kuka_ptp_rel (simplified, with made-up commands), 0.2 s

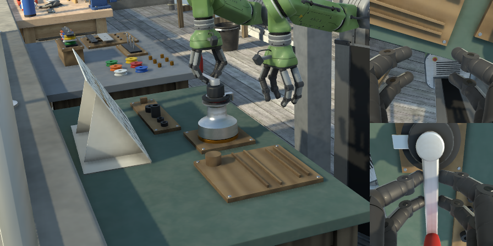R joints -8 2 49 65 120 152 145, 532 -123 182, 2 6 -100, 94 -33 0, 12, tips 19 -14 145, 18 14 145, -18 14 146, -18 -15 145. L joints -7 -14 72 50 127 138 -140, 504 148 168, 0 0 -100, -6 -100 0, 46, tips 19 31 147, 18 -31 147, -18 -31 147, -18 32 147. Torso joints 814. Base. Camera 1636 1261 686, -55 -76 -34, -79 61 -7

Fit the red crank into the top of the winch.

R: PTP_REL {A1 0.07, A2 0.00, A3 -0.03, A4 0.00, A5 0.07, A6 -0.07, A7 -0.01}
R: GRIP(13.2)
R: SET_thumb({thumb_x 0.0, thumb_y -8.0, thumb_z 2.9})
R: SET_index({index_x 0.0, index_y 12.5, index_z 4.2})
R: SET_middle({middle_x 0.0, middle_y 13.1, middle_z 4.1})
R: SET_ring({ring_x 0.0, ring_y -12.1, ring_z 4.0})
L: GRIP(46.5)
